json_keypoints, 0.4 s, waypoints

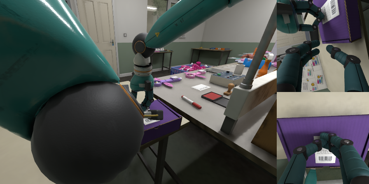R 552 -172 74, 8 0 -100, 11 -99 1, 0, tips 0 1 142, 12 2 145, -12 2 143. L 457 -78 137, 81 -23 -54, -50 22 -84, 14, tips 0 16 146, 12 -15 146, -12 -15 147. Base. Head -20 25. Camera 195 -31 324, 85 -31 -42, -34 -94 0
{"right": {"points": [542.5, -172.6, 193.4, 550.4, -162.6, 73.7, 552.7, -182.4, 73.8], "thumb": [0.0, 1.5, 142.0], "index": [11.5, 1.5, 144.6], "middle": [-11.5, 1.7, 143.5]}, "left": {"points": [360.2, -50.4, 202.0, 448.5, -74.4, 122.5, 465.7, -81.7, 151.1], "thumb": [0.0, 16.3, 145.5], "index": [11.5, -14.8, 146.5], "middle": [-11.5, -15.0, 147.1]}, "base": [0.0, 0.0, 0.000], "head": [-0.349, 0.436]}

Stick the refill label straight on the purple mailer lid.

{"right": {"points": [516.6, -176.4, 199.8, 516.7, -167.3, 79.7, 519.0, -187.2, 79.9], "thumb": [0.0, 20.0, 129.6], "index": [11.5, -15.4, 135.4], "middle": [-11.5, -12.1, 136.4]}, "left": {"points": [360.3, -50.7, 202.2, 448.6, -74.0, 122.5, 465.8, -81.2, 151.0], "thumb": [0.0, 16.4, 145.5], "index": [11.5, -15.3, 146.3], "middle": [-11.5, -15.5, 147.0]}, "base": [0.2, -0.4, 0.000]}
